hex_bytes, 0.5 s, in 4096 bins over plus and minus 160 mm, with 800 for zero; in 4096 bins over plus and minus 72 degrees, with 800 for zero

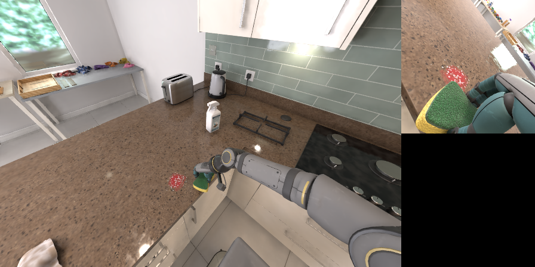R 7 537 292, 0 100 -1, -90 1 43, 34, tips 12 11 105, 18 57 106, 3 57 106. Base. Head 44 43. Camera 619, 0 68 73, 100 0 0

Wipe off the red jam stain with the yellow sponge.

88C97181C8087F373FC43800800800800800800800800800800800800800800
